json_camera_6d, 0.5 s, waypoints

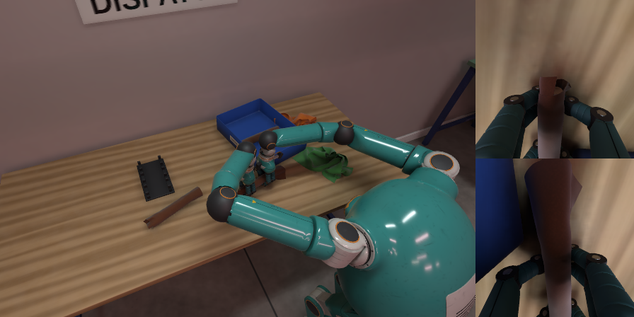R 111 94 1242, 0 69 73, 59 59 -55, 0, tips 0 -8 141, 12 6 144, -12 6 144. L 29 137 1199, -1 69 72, -60 -58 56, 0, tips 0 8 141, 12 -4 144, -12 -7 144. Base. Camera 977, 1 -69 -72
{"right": {"position": [0.111, 0.094, 1.242], "rotation": [0.806, -0.429, 0.408, 0.592, 0.588, -0.551], "gripper": 0.000, "thumb": [0.000, -0.008, 0.141], "index": [0.012, 0.006, 0.144], "middle": [-0.012, 0.006, 0.144]}, "left": {"position": [0.029, 0.137, 1.199], "rotation": [-0.803, 0.426, -0.416, -0.595, -0.581, 0.555], "gripper": 0.000, "thumb": [0.000, 0.008, 0.141], "index": [0.012, -0.004, 0.144], "middle": [-0.012, -0.007, 0.144]}, "base": [0.000, 0.000, 0.000]}

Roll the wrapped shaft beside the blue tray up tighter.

{"right": {"position": [0.112, 0.093, 1.240], "rotation": [0.806, -0.427, 0.409, 0.591, 0.595, -0.544], "gripper": 0.000, "thumb": [0.000, -0.007, 0.142], "index": [0.012, 0.002, 0.143], "middle": [-0.012, 0.002, 0.143]}, "left": {"position": [0.030, 0.136, 1.199], "rotation": [-0.802, 0.434, -0.411, -0.598, -0.579, 0.555], "gripper": 0.004, "thumb": [0.000, 0.014, 0.145], "index": [0.012, -0.007, 0.146], "middle": [-0.012, -0.007, 0.146]}, "base": [0.000, 0.000, 0.000]}
